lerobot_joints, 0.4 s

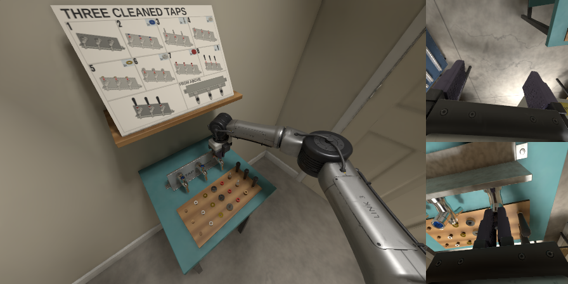R joints 91 29 -100 70 -86 82 -157, 649 -201 917, 0 0 -100, 31 -95 1, 7. L joints -7 122 28 121 127 -89 40, 356 353 1175, 0 0 -100, 0 -100 0, 94. Torso joints 352. Base. Head -19 44. Camera 238 -27 1425, 68 -23 -69, -32 -95 0
{"right_j1.pos": 91.5, "right_j2.pos": 28.7, "right_j3.pos": -99.7, "right_j4.pos": 69.8, "right_j5.pos": -85.9, "right_j6.pos": 82.1, "right_j7.pos": -157.5, "right_grip.pos": 7, "left_j1.pos": -6.5, "left_j2.pos": 122.0, "left_j3.pos": 27.6, "left_j4.pos": 120.8, "left_j5.pos": 126.9, "left_j6.pos": -88.8, "left_j7.pos": 40.3, "left_grip.pos": 100, "t1.pos": 351.8, "forward.pos": 0.0, "left.pos": 0.0, "turn_left.pos": 0.0, "pan.pos": -18.8, "tilt.pos": 43.9}

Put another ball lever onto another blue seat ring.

{"right_j1.pos": 91.6, "right_j2.pos": 28.8, "right_j3.pos": -99.7, "right_j4.pos": 70.0, "right_j5.pos": -85.9, "right_j6.pos": 82.2, "right_j7.pos": -157.4, "right_grip.pos": 25, "left_j1.pos": -6.5, "left_j2.pos": 122.0, "left_j3.pos": 27.6, "left_j4.pos": 120.8, "left_j5.pos": 126.9, "left_j6.pos": -88.8, "left_j7.pos": 40.3, "left_grip.pos": 100, "t1.pos": 351.9, "forward.pos": 0.0, "left.pos": 0.1, "turn_left.pos": 0.0, "pan.pos": -18.8, "tilt.pos": 43.9}
